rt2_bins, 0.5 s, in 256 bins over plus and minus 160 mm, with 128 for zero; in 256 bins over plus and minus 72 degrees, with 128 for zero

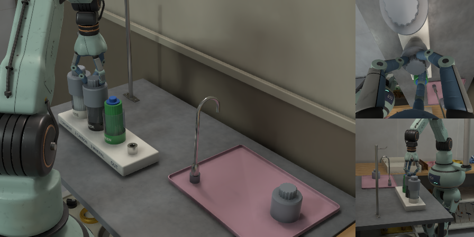R 523 244 1024, -1 -1 -100, 45 -90 1, 36, tips 0 -23 145, 26 -3 144, -10 27 143. Base. Camera -549 -625 1647, 77 41 -49, 48 -88 0

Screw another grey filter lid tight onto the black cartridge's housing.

0 129 127 127 128 128 132 175 127 100 140 167 121 146 112 170 149 128 128 128
